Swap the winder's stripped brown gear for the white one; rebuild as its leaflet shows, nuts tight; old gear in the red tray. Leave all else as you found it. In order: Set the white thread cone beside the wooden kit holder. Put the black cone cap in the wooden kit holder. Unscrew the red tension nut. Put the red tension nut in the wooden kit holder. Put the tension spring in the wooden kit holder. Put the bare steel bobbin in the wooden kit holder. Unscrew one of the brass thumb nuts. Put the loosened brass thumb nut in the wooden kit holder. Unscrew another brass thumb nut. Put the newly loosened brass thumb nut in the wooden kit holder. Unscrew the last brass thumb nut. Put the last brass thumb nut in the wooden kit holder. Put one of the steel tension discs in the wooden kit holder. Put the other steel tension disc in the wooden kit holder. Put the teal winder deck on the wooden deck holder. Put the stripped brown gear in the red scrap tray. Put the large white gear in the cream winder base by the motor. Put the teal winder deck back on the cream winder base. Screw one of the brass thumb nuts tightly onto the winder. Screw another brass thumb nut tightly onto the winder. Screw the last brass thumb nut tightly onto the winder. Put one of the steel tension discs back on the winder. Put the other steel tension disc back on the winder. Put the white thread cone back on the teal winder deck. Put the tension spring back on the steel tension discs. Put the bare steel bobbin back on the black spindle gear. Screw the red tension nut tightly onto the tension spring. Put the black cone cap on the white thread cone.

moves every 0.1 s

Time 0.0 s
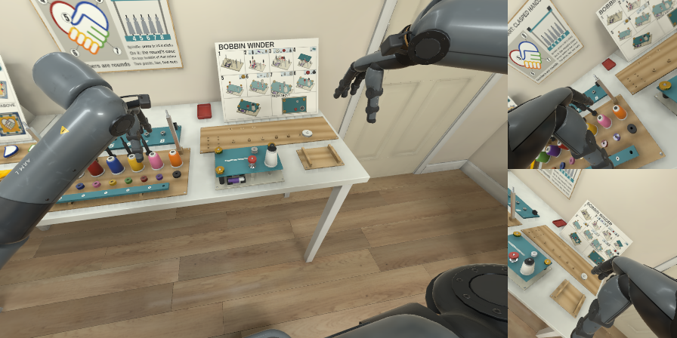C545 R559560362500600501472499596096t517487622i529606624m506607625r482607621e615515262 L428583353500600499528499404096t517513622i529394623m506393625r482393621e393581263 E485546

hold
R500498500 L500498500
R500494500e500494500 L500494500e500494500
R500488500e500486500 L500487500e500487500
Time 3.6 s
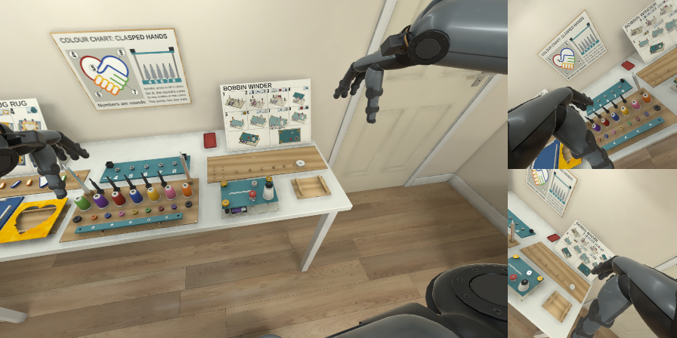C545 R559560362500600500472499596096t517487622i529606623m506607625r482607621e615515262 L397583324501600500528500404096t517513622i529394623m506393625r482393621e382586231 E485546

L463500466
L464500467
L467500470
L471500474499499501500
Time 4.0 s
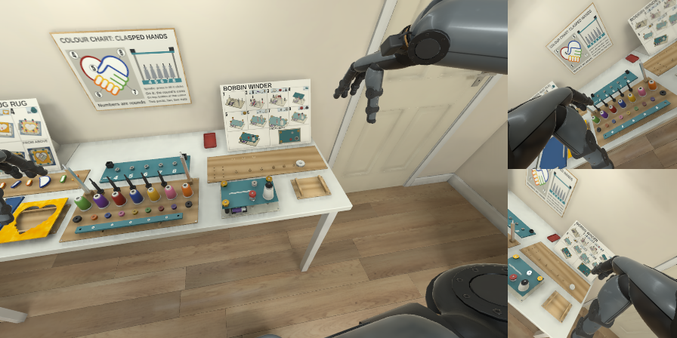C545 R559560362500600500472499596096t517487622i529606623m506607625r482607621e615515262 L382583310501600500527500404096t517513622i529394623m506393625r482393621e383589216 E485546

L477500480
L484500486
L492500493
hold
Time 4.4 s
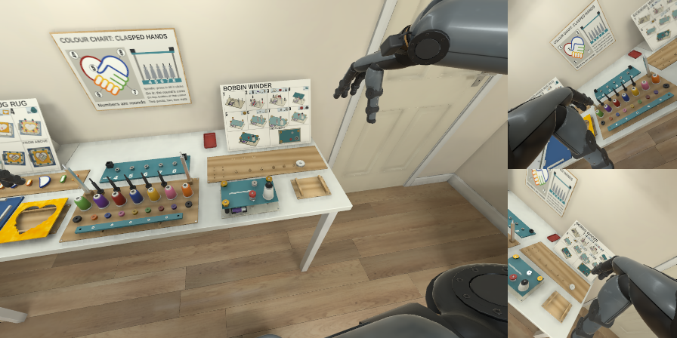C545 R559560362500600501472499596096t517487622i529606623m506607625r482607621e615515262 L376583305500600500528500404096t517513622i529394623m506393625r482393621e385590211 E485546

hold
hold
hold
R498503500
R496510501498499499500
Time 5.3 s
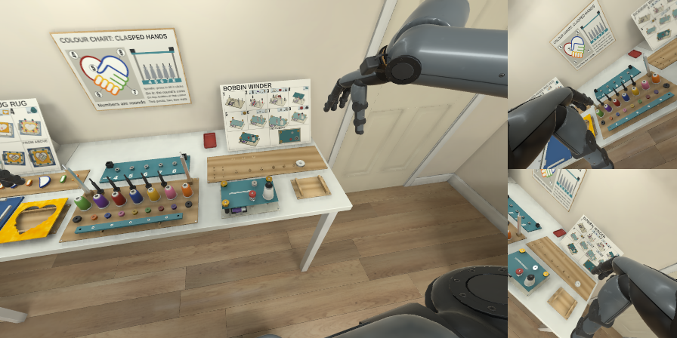C545 R554570363503600495469506595096t517487622i529606623m506607625r482607621e616521270 L376583305500600500528500404096t517513622i529394623m506393625r482393621e384590211 E485546

R479537500496496496500
R473540499496495497500e501535532
R468541497497495497500
R463540494498495497500
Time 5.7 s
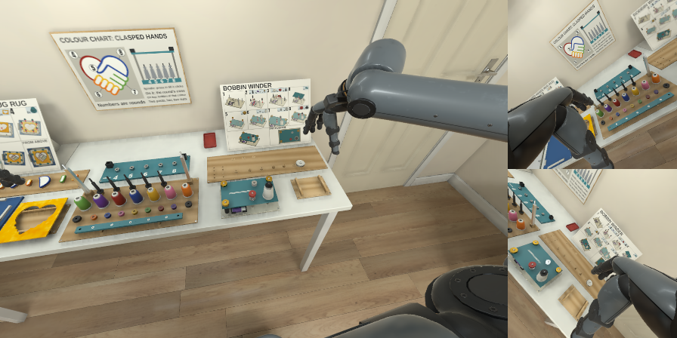C545 R543587362509599489463513592096t517487622i529606623m506607625r482607621e616537284 L376582305500600500528500404096t517513622i529394623m506393625r482393621e384590211 E485546

R460538491499494497500e491544531
R457534489500494498500e486547529 Le500499500
R455530486501495500500e481547527
R453525483503496501500e479547522
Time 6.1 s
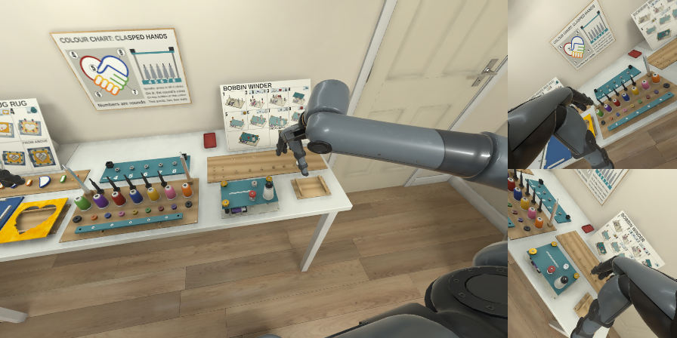C545 R525603357513599490456515588096t517487622i529606623m506607625r482607621e610557297 L376583305500600500528500404096t517513622i529394623m506393625r482393621e384590210 E485546

R453520481504497502500e477545518
R455515480503498504500e475542514
R458509480503498505500e475538510
R462505480504499505500e475534507
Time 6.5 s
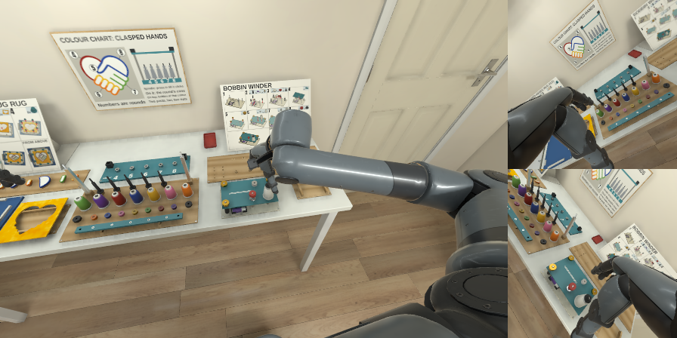C545 R507609349509599494453510588096t517487622i529606623m506607625r482607621e599576304 L376583305500600500528500404096t517513622i529394623m506393625r482393621e385590211 E485546

R467501482504499505500e477529505
R472499484503499504500e479524503
R478498487502500504500e484519501
R485499490501500503500e488513500
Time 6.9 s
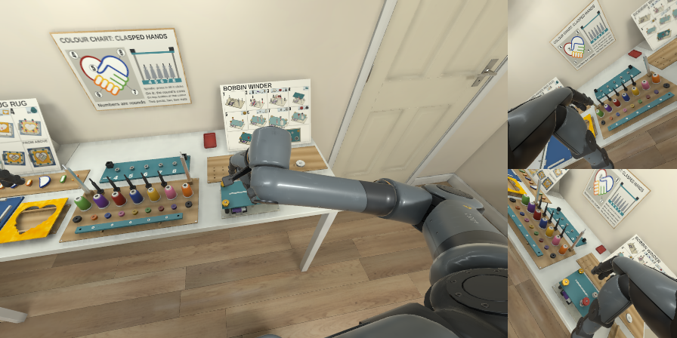C545 R492610341502600500451501587096t517487622i529606623m506607625r482607621e590586305 L376583305500600500528500404096t517513622i529394623m506393625r482393621e385590211 E485546

R491499493500500502500e493508500 L500500500
hold
hold
hold
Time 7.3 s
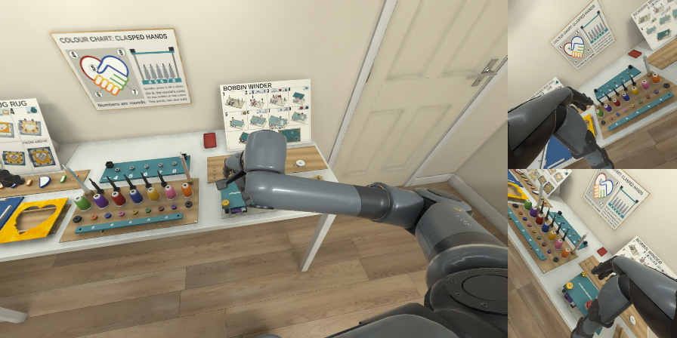C545 R490609340500600500452500587096t517487622i529606623m506607625r482607621e588588305 L376583305500600500528500404096t517513622i529394623m506393625r482393621e385590211 E485546

B503500505
R500500500 B510500516
B519501532
L498502502 B528501546
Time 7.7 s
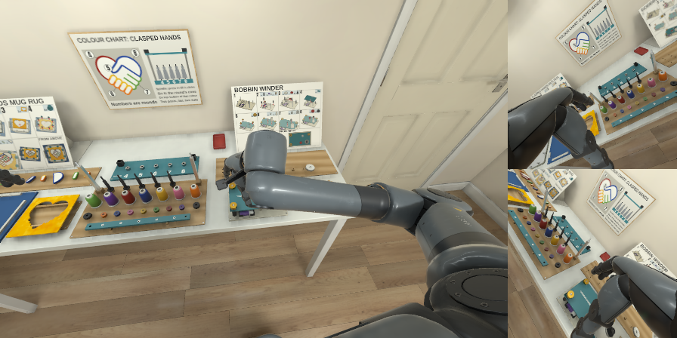C545 R489609340500600500451500587096t517487622i529606623m506607625r482607621e589589303 L376582305500600500528500404096t517513622i529394623m506393625r482393621e384590212 E485546

R496502503 L496502502 B535502556
L497502501 B540502564
B543503570
B545503572
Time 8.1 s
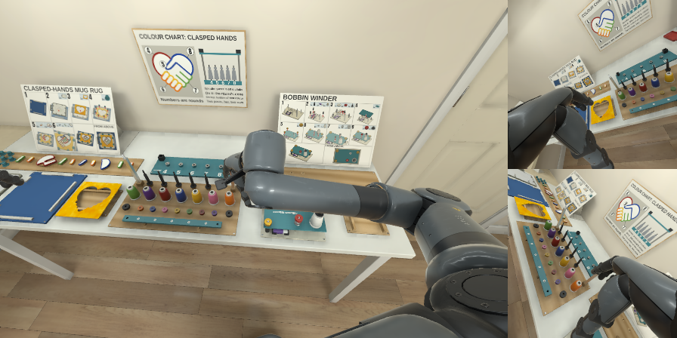C545 R489610340500600500451500587096t517487622i529606623m506607625r482607621e591589300 L376583305500600500528500404096t517513622i529394623m506393625r482393621e385590211 E485546

B544503571
B542503566
B538502559
B531502549
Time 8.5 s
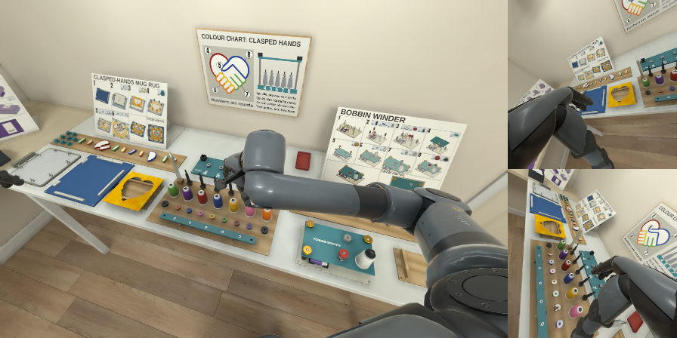C545 R489610339500600499451501587096t517487622i529606623m506607625r482607621e590588301 L376583305500600499528499404096t517513622i529394623m506393625r482393621e385590210 E485546

B524501537
R502498497 B516501524
L502498498 B507501509
R503499499 L503498500 B500501497
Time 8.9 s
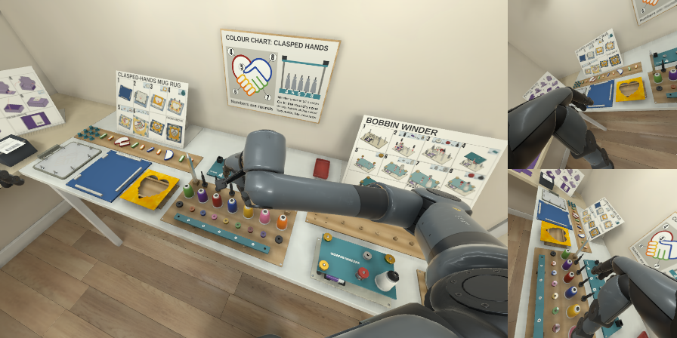C545 R490610339500600499451501587096t517487622i529606623m506607625r482607621e588588305 L376583305500600500528499404096t517513622i529394623m506393625r482393621e385590210 E485546

B498501485
B497501475
B496501465
R501501501 B495501456
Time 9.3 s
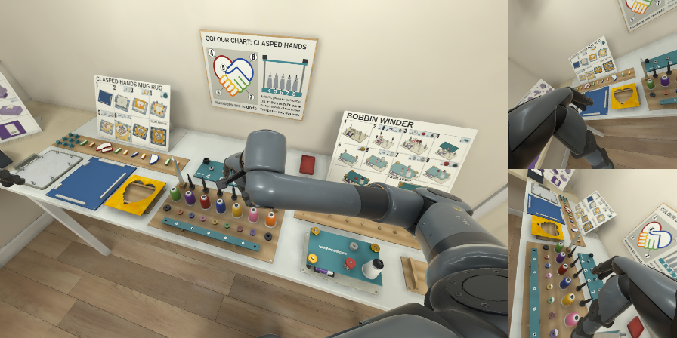C545 R490609340500600500451500587096t517487622i529606623m506607625r482607621e587588307 L376583305500600500528500404096t517513622i529394623m506393625r482393621e385590209 E485546

L501500501 B495501447
B494501440
R501499500501501500500 L502499500 B493501434
R501500500 L501499500500501500500 B493501430
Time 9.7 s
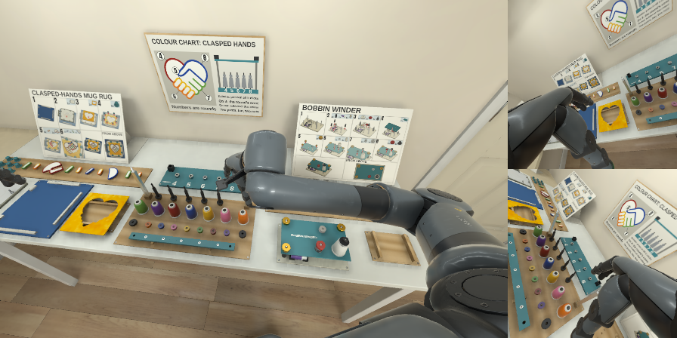C545 R490609340500600500452500588096t517487622i529606623m506607625r482607621e586588308 L377583305500600500528500404096t517513622i529394623m506393625r482393621e385590208 E485546

R501500499500500500500 B493501426
L500500500 B492501423
B492501422
B492501423
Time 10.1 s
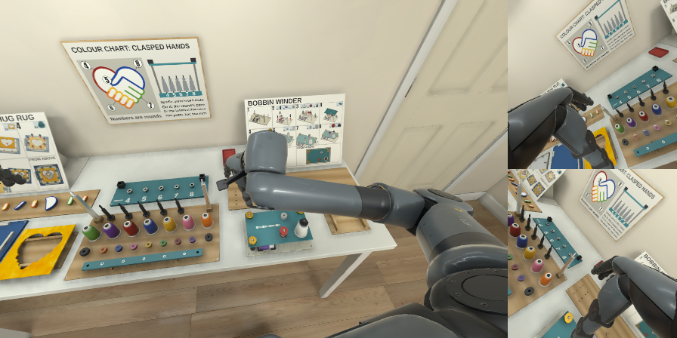C545 R490609340500600500452500588096t517487622i529606623m506607625r482607621e586588308 L377583305500600500527500404096t517513622i529394623m506393625r482393621e384590208 E485546

B493501426
L500500500 B493501430
B494501435
B495501440
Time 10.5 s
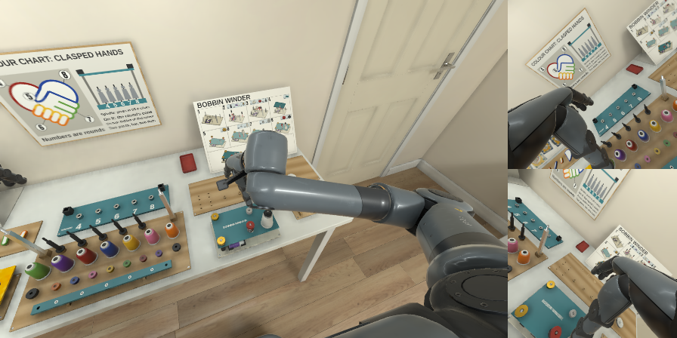C545 R490609340500600500452500588096t517487622i529606623m506607625r482607621e586588307 L377583306500600500527500404096t517513622i529394623m506393625r482393621e384590208 E485546

B495501448
R499500500 L499500499 B496501456
B497501466
B498501476
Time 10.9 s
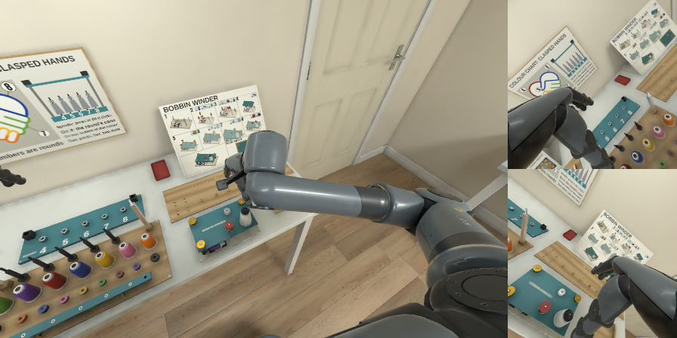C545 R490609340500600500452500588096t517487622i529606623m506607625r482607621e587589306 L376583305500600500527500404096t517513622i529394623m506393625r482393621e384590210 E485546

R498500500 B499501486
L499500499500499500500
hold
hold
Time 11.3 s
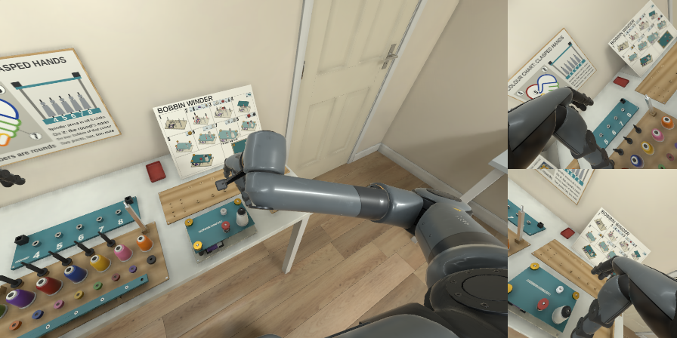C545 R490609340500600500452500588096t517487622i529606623m506607625r482607621e588589305 L376583305500600500528500404096t517513622i529394623m506393625r482393621e385590211 E485546

hold
hold
B500500500 E504503
E520512
E537523
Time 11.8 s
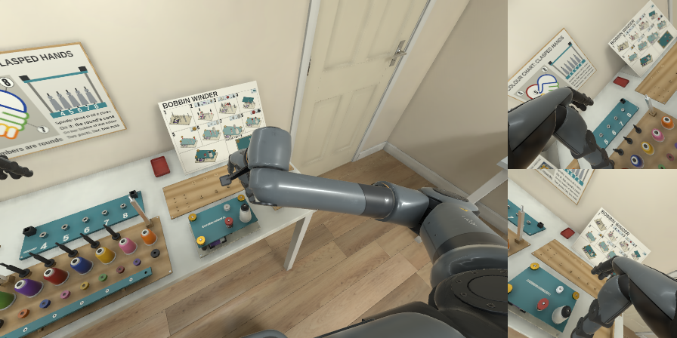C546 R494609340500600500456500590096t517487622i529606623m506607625r482607621e591588302 L380582311500600500524500403096t517513622i529394623m506393625r482393621e384589216 E487547

E542526
E531519
hold
hold
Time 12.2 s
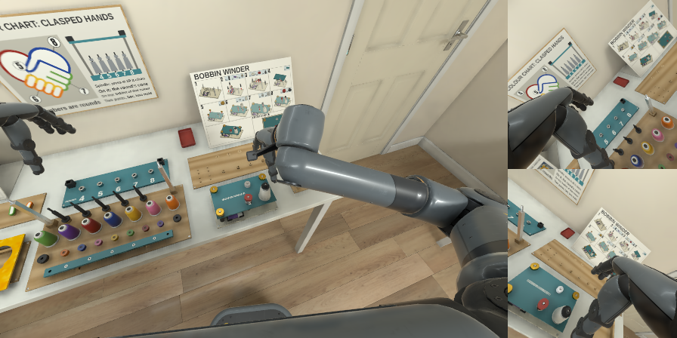C551 R509607342500600500468500595096t517487622i529606623m506607625r482607621e600586291 L391581327500600500511500401096t517513622i529394623m506393625r482393621e383588232 E495552

hold
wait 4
Rr500498500
Rr502475501
Rr505446485
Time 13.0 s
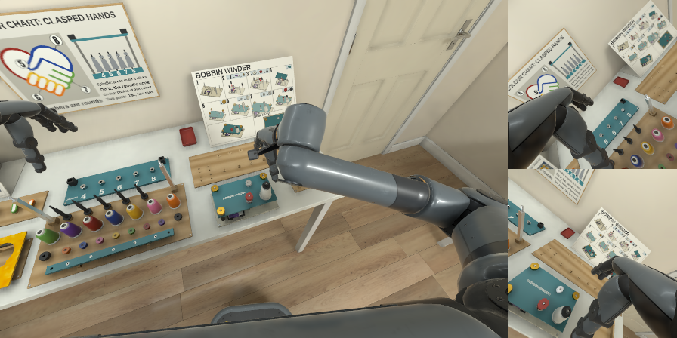C551 R509607342500600500468500595096t517487622i529606623m506607625r484591622e600586290 L392580327500600500511500401096t517513622i529394623m506393625r482393621e383588233 E495552

Rr504441460
Rr502462447
Rr501486465
hold
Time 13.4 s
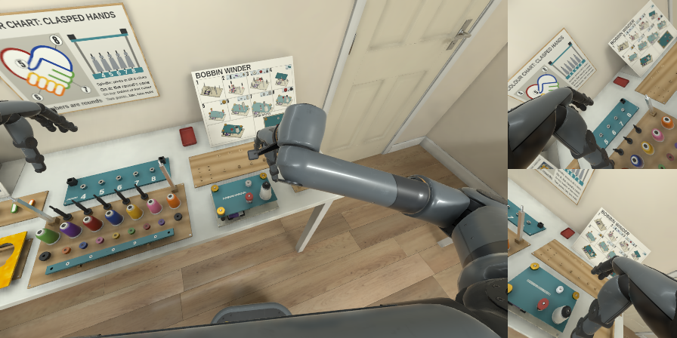C551 R509607342500600500468500595096t517487622i529606623m506607625r487540571e600586290 L392580327500600500511500401096t517513622i529394623m506393625r482393621e383588233 E495552

Rr500500495
R500502499t500503501i500497501m500497500
R500512498t500508502i499492501m500491500
R501524496500499500500t500512502i499489501m500488500
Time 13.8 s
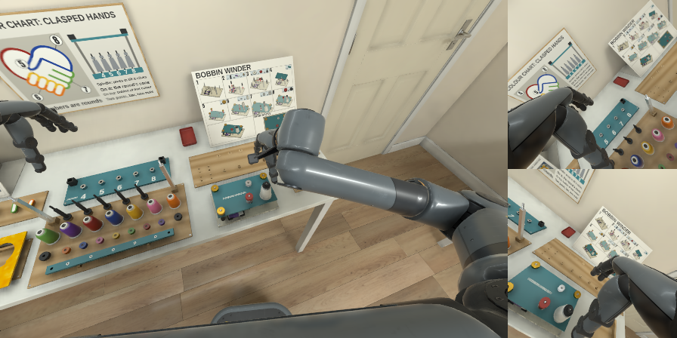C551 R509611341500600500468500595091t517492623i528600625m506601625r487540567e600587289 L392580327500600500511500401096t517513622i529394623m506393625r482393621e383588233 E495552

R501535494500498501500t500510501i499488500m500488500
R501542493t500511500i499489500m500488500
R501544495500499500500t500509500i499489500m500488500
R500541497t500510500i499488500m500488500
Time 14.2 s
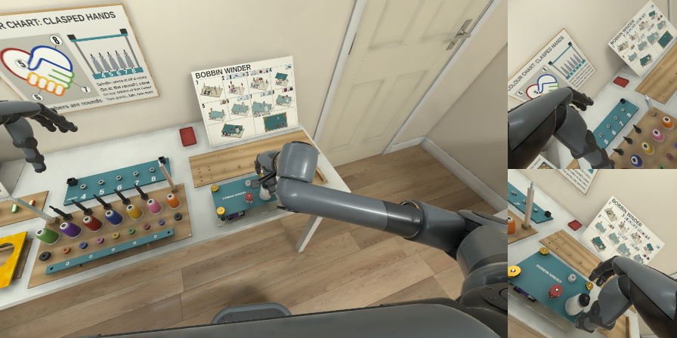C551 R509629339500600500466500594063t517506624i527585625m506585625r487540567e602593283 L392580327500600500511500401096t517513622i529394623m506393625r482393621e383588233 E495552

R500534498t500511500i500496500m500495500
R500525499i500495500m500495500
R501517500t500504500i500496500m500496500r500500499e501502496
R500512499t501520496i499486498m500486497r500500497
